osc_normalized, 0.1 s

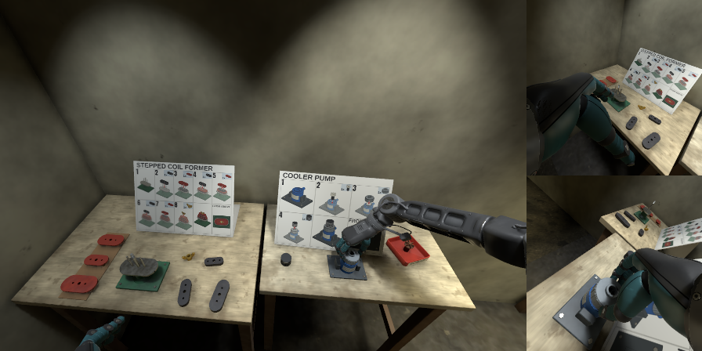R 406 -581 85, -1 0 -100, 51 86 0, 45, tips 19 16 124, 24 77 126, 7 74 125, -10 43 56. L 460 39 329, 26 -57 -78, -93 -36 -4, 96, tips 15 12 123, 21 -106 124, 4 -106 125, -13 -107 122. Base. Camera 228 -53 798, 62 -48 -62, -61 -79 0

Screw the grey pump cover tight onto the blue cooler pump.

[-0.007, -0.003, -0.001, -0.005, 0.003, -0.205, 0.37, -0.013, -0.006, 0.003, 0.000, 0.000, 0.000, -0.003, 0.006, 0.006, 0.000, 0.000, 0.000, 0.000, 0.000, 0.000, 0.000, 0.000, 0.000, -1.00, 0.000, 0.000, 0.000, 0.000, 0.000, 0.000, 0.000, 0.000, 0.000, 0.000, 0.000, 0.000, 0.000, 0.000, 0.000]
